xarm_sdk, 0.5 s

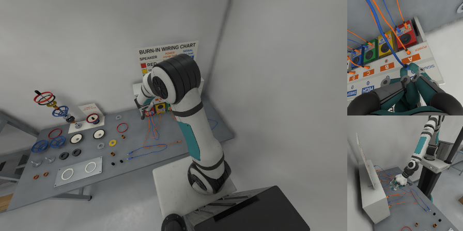R 659 153 249, 62 -11 -77, 78 18 60, 27, tips 0 40 61, -15 10 72, 14 8 143, -8 5 141, 11 1 75. Base. Camera 13 164 918, 57 -20 -80, -33 -94 0
arm.set_servo_cartesian([658.9, 153.1, 248.6, 142.2, 11.2, 94.3])
arm.set_gripper_position(148)
arm.move_thumb(0.0, 39.7, 60.6)
arm.move_index(-15.3, 10.3, 71.5)
arm.move_middle(13.7, 7.7, 142.7)
arm.move_ring(-8.0, 5.5, 140.6)
arm.move_little(10.9, 0.5, 74.9)
base.move(0.0, 0.0, 0.0)

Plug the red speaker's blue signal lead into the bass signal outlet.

arm.set_servo_cartesian([680.1, 151.5, 249.2, 142.1, 11.4, 93.3])
arm.set_gripper_position(64)
arm.move_thumb(0.0, 36.3, 83.6)
arm.move_index(5.9, -2.1, 23.6)
arm.move_middle(2.6, 6.2, 138.8)
arm.move_ring(4.1, 2.8, 134.5)
arm.move_little(-4.7, 4.8, 19.5)
base.move(0.3, 0.0, 0.0)
